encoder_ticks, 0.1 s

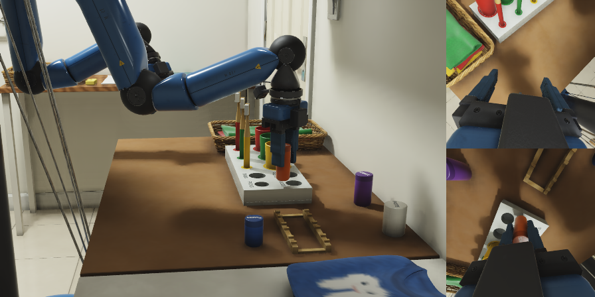R joints 45 15 98 0 -113 36, 390 -525 100, 0 0 -100, -99 -15 0, 29. L joints -28 -3 121 27 -94 -45, 377 -58 141, 8 -57 -82, -99 -15 1, 94. Torso joints 692. Base. Camera -384 -1379 447, 56 78 -27, 81 -58 0
2559,2220,3159,2049,766,2460,29,1730,2009,3421,2361,975,1532,94,692,0,0,2048

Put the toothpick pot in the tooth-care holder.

2552,2179,3208,2049,757,2382,25,1730,2009,3421,2361,976,1532,94,692,0,0,2048
